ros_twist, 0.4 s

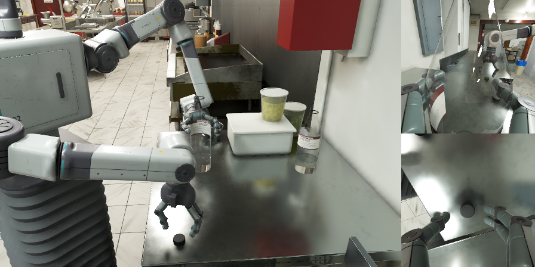R 525 131 50, 0 0 -100, 88 47 0, 61, tips 0 -41 145, 12 36 147, -12 37 147. L 339 443 183, 81 -59 -5, -59 -81 0, 85, tips 0 52 145, 12 -50 146, -12 -50 146. Camera 1015 -336 648, -60 68 -42, 75 66 -1

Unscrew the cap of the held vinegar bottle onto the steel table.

right_twist: {linear: {x: -0.001, y: -0.002, z: 0.194}, angular: {x: 0.00, y: 0.00, z: 0.00}}
right_gripper: {position: 0.080}
right_thumb: {thumb_x: 0.000, thumb_y: -0.002, thumb_z: 0.000}
right_index: {index_x: 0.000, index_y: 0.007, index_z: -0.002}
right_middle: {middle_x: 0.000, middle_y: 0.010, middle_z: 0.000}
left_twist: {linear: {x: 0.000, y: 0.000, z: 0.000}, angular: {x: 0.00, y: 0.00, z: 0.00}}
left_gripper: {position: 0.122}
left_thumb: {thumb_x: 0.000, thumb_y: 0.022, thumb_z: 0.004}
left_index: {index_x: 0.000, index_y: -0.033, index_z: 0.001}
left_middle: {middle_x: 0.000, middle_y: -0.035, middle_z: 0.001}
